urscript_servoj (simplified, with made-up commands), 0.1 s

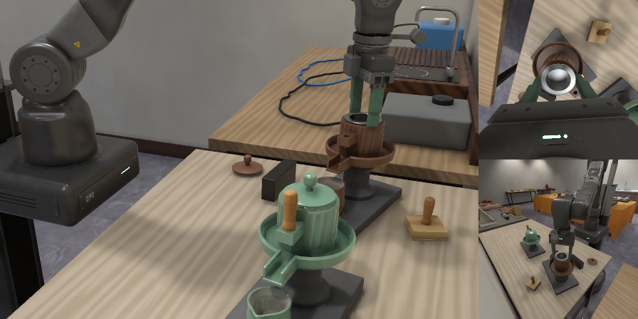R joints -22 48 63 0 69 -10, 645 165 989, 0 0 -100, 53 -85 0, 69. Torso joints 482. Base. Camera 740 -809 1310, -31 86 -40, 94 34 1
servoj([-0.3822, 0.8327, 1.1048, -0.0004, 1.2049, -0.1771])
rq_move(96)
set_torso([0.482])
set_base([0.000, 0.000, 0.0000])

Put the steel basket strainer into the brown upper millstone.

servoj([-0.3836, 0.8340, 1.1046, -0.0006, 1.2051, -0.1669])
rq_move(61)
